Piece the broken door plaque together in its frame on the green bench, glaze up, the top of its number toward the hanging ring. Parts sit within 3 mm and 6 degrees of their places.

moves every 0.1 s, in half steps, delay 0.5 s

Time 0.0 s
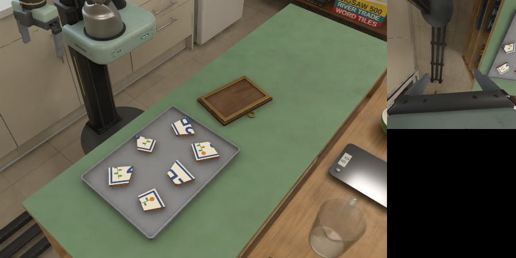C548 R404653461493600493589503454110e355599539

hold
B500500505
B500500516
B500500531
B500500546
B500500557
B500500564
B500500568
B500500568
B500500564
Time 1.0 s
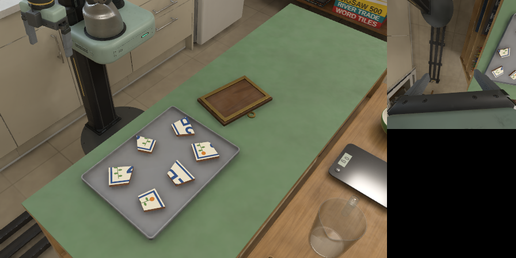C548 R412653461494600492592503461110e357599536

B500500555
B500500544
B500500530
B500500514
hold
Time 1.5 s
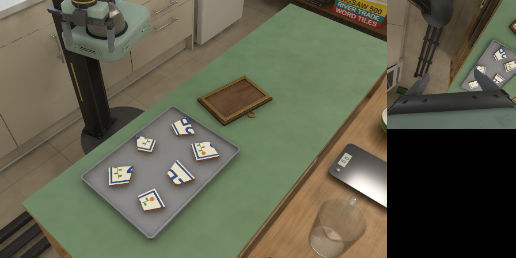C548 R439653464495599491599503485110e367599523

hold
R506504497497508497500 B500500501
R511508495495518494492
R520514489490532490500
R530522482486546485482
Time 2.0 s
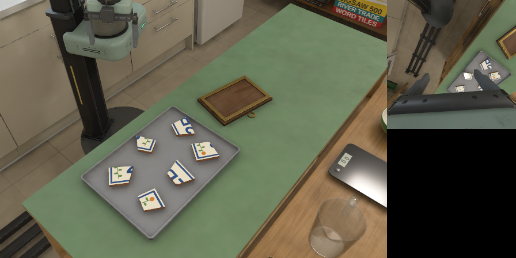C548 R452653468497599491600503497110e375599517

R539528480485558478500
R545532477487566474473
R546534476489568474500e534476504
R547534474494568473492
R547534474498568472500
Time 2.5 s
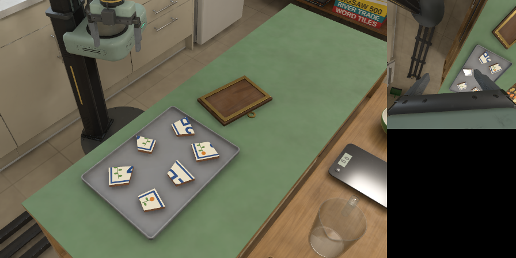C548 R455655466500599487599498483110e376597518

R547536474499570470491
R547538474502570470500
R546538476505568473500
R547538474508568473500
R549538476508570473500
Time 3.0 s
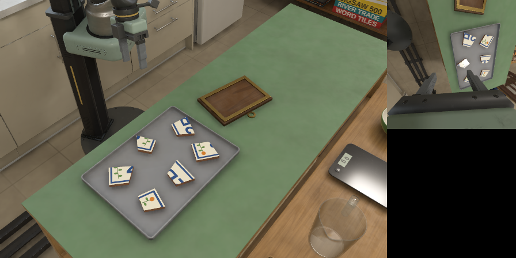C548 R467664460509596473567475431075e385590520

R547540474509570475500
R547542474509568475500
R547544474509568475500
R546546476509568475500
R546550476506568475500
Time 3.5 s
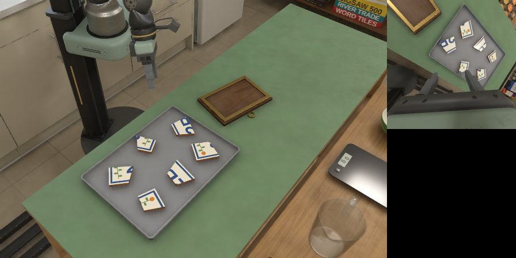C548 R481676451514594468494469405066e400586516

R545552477505566476500e552528468
R539552483503554480500e531538460
R527550485502542484500e517540459
R517536489500526489500e508530471
R509524497500512494500e502520482
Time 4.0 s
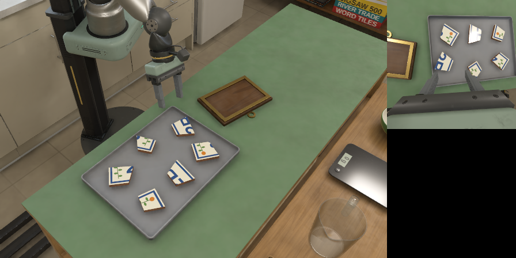C548 R494688444515593467431486429066e416590507

R503512500500504497500
R500504500
hold
hold
R500512500
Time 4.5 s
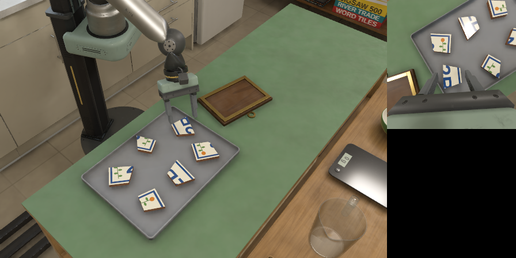C548 R502700440515592463408499462066e425599497

R499526501e499516484
R499534501e492526477
R499534501e496524482
R499526501e503516489
R500516500
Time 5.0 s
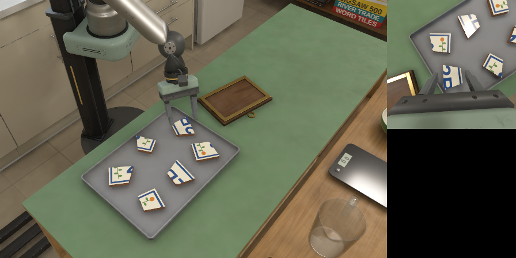C548 R502702440515591462407500463066e425600496

hold
hold
R500500500500500500482
hold
hold
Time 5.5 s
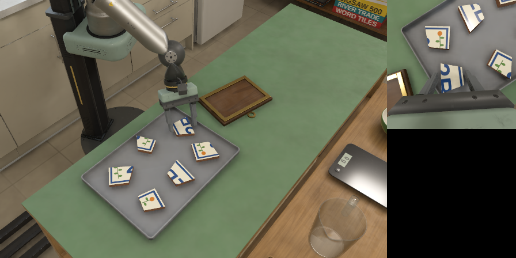C548 R502710440515591462407500463066e424605492

hold
hold
hold
R499490499500500500490
R497476497
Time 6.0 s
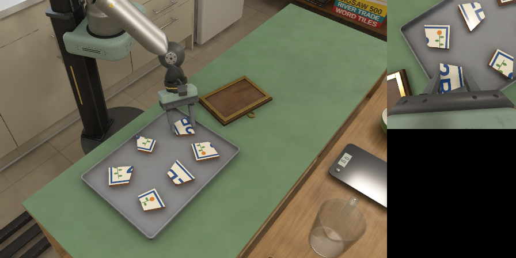C548 R502711440515591462407500463056e424606492

R503456500501494501500
R514442509503484503500
R535446525503464506500
R556458538503444509500
R567472544500434511500
R569482547495432513500
R568490549491430511500
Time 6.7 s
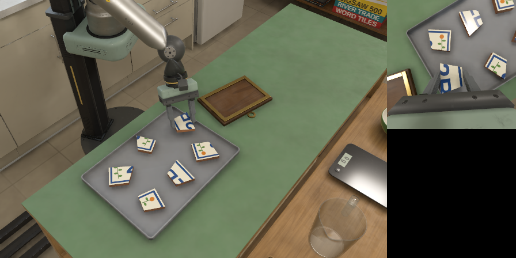C548 R502704440516592464408500460055e423604493

R567496547491430508500
R568502549494430508500
R569506547494430508500
R568510546500430506500
R565512546507430502500
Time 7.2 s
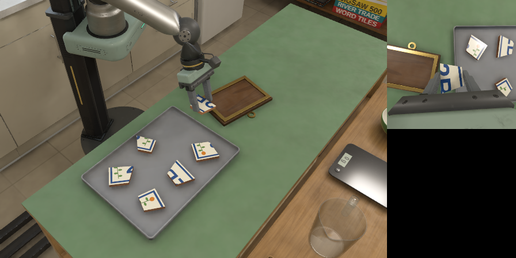C548 R519695451524594474445491417055e423607491

R561518541514434498500
R556520538518438496500
R544524530519450493500e537562484
R532524522517462492500e531534495
R518520513510478493500e521516499
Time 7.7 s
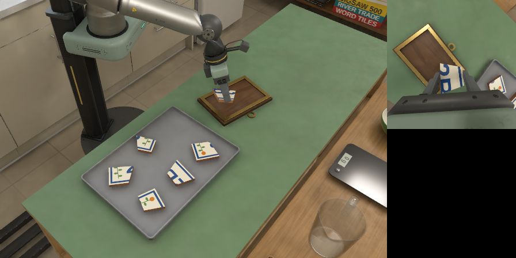C548 R538696464530595490510487401055e432618484

R508518506504490496500e511506500
R503510503
hold
hold
hold
